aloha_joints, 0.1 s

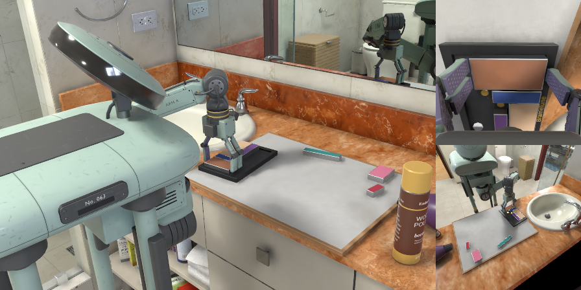R joints -91 107 57 121 -123 -108 129, 526 144 40, 0 0 -100, -18 98 0, 100. Torso joints 560. Base. Camera -269 -825 673, 57 71 -42, 76 -65 -6
[-1.589, 1.863, 0.987, 2.109, -2.147, -1.879, 2.257, 0.83, 0.560, 0.000, 0.000, 0.000]

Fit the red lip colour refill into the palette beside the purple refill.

[-1.587, 1.887, 0.978, 2.090, -2.166, -1.880, 2.266, 0.83, 0.561, 0.000, 0.000, 0.000]
